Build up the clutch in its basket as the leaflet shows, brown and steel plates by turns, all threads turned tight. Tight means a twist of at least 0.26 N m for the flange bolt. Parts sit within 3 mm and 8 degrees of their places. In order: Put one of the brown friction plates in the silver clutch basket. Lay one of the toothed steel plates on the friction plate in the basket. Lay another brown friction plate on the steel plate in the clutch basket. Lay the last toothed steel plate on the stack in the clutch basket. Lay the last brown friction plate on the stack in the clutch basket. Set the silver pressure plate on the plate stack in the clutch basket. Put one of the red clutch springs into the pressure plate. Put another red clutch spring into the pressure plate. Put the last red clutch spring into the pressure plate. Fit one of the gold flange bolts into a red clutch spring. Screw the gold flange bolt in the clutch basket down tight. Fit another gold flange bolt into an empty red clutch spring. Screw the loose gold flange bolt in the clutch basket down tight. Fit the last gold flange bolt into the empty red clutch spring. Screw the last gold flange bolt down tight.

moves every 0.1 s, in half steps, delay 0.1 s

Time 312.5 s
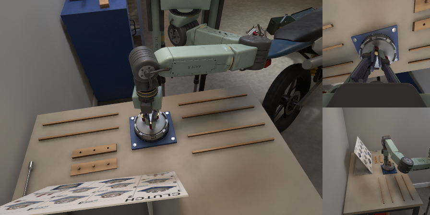C550 R484641350500600499401500510008e567596382

hold
R499524497
R499512497
R499504497
R498498499
R498498499500502500500
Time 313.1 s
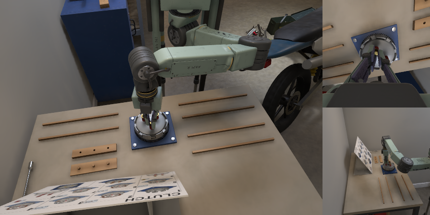C550 R484641350500600500401500511008e567596382

R499498497500502500510
hold
R499498497
hold
hold
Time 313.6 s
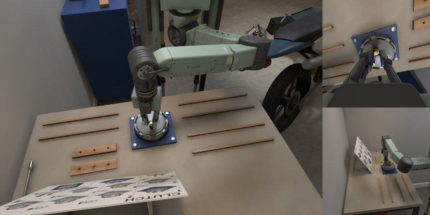C550 R484640350500600500401500511019e567596382

R499498502
hold
R500498500
hold
hold
hold
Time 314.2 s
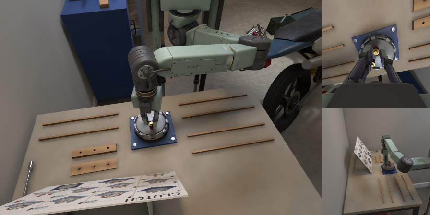C550 R484640350500600500401500511020e567596382

R500484500
R500464500
R498442506
R497430515
R495424530
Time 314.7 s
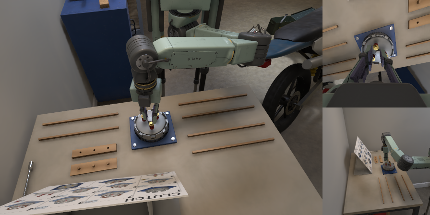C550 R484628351500600500401500511020e565590383

R494428546500500500540
R493436555500500500540
R490446558500500500540
R493458551501500498540
R495470537501500498540
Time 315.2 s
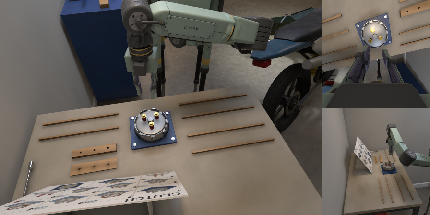C550 R482612365500600499401500512043e564581387

R497486519502500501540
R498496506502500501540
R500500500502500501540
R500500500500500500540
R500500500500500500540
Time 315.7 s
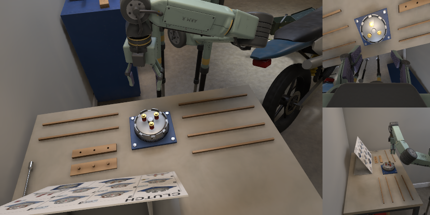C550 R482610367500600500401500512087e564580387

R501500498500500500533
hold
R500502500
hold
hold
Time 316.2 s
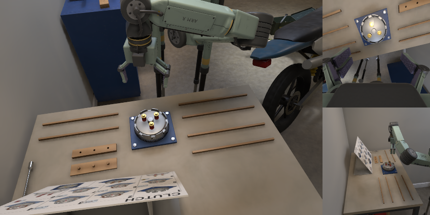C550 R482610367500600500401500512120e564580387

hold
hold
hold
hold
hold
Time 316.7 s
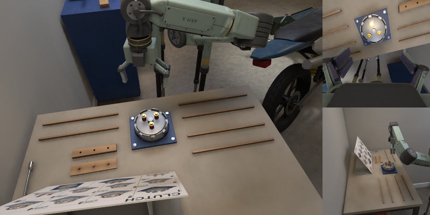C550 R482610367500600500401500512120e564580387

hold
hold
hold
hold
hold
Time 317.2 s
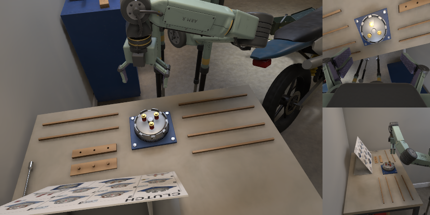C550 R482610367500600500401500512120e564580387

done
